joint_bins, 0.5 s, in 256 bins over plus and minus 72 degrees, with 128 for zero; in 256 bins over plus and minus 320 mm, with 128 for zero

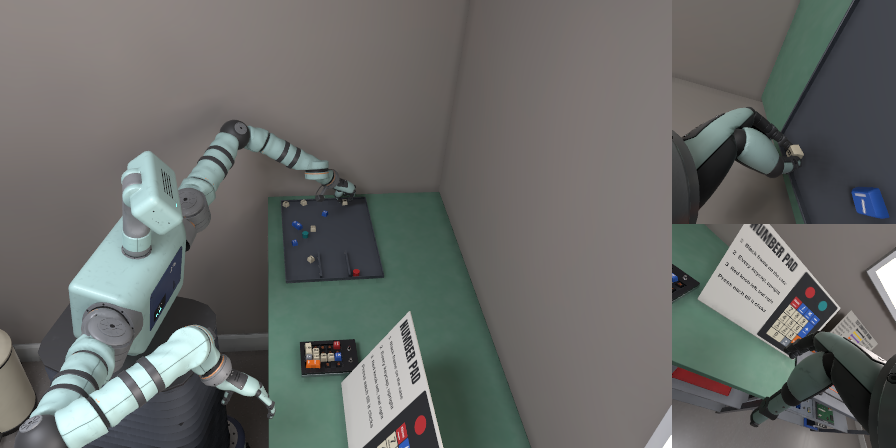R joints 78 104 -43 136 -120 89 -147, 420 -281 224, 0 0 -100, 100 0 0, 81, tips 13 -10 103, 18 89 104, 3 90 105. L joints 98 108 -124 86 -123 28 -149, 439 693 39, -6 33 -94, -94 -33 -6, 6, tips 13 -24 104, 13 -48 106, 6 -37 54. Torso joints 200. Camera 723 -985 1331, -14 76 -63, 98 21 3

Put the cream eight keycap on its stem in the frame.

128 128 128 128 128 128 128 255 128 128 128 128 128 128 128 128 128 129 125 141 171 81 172 161 0 128 128 128 128 128 128 128 128 128 128
